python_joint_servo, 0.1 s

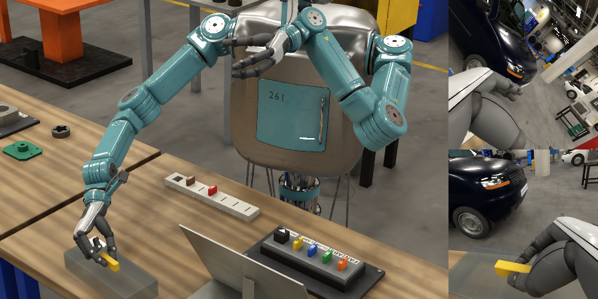R joints 56 33 -50 54 71 -26 42, 705 -258 61, 31 67 -67, 91 -41 0, 2, tips 15 33 124, 17 57 125, 7 44 67. L joints 82 9 -47 125 18 -99 143, 481 -43 502, 51 -85 -10, -84 -52 15, 96, tips 15 12 123, 21 -106 124, 4 -106 125. Torso joints 338. Base. Camera 1811 451 1035, -82 -32 -47, -36 93 0
right.servo_j([0.981, 0.577, -0.867, 0.945, 1.244, -0.462, 0.734])
right.gripper.move(0.002)
right.move_thumb(0.015, 0.033, 0.124)
right.move_index(0.017, 0.057, 0.125)
right.move_middle(0.007, 0.044, 0.067)
left.servo_j([1.429, 0.154, -0.815, 2.178, 0.314, -1.727, 2.489])
left.gripper.move(0.096)
left.move_thumb(0.015, 0.012, 0.123)
left.move_index(0.021, -0.106, 0.124)
left.move_middle(0.004, -0.106, 0.125)
torso.move(0.338)
base.move(0.000, 0.000, 0.000)

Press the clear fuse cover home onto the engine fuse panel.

right.servo_j([0.983, 0.585, -0.866, 0.961, 1.230, -0.470, 0.753])
right.gripper.move(0.000)
right.move_thumb(0.016, 0.046, 0.120)
right.move_index(0.018, 0.045, 0.121)
right.move_middle(0.007, 0.044, 0.066)
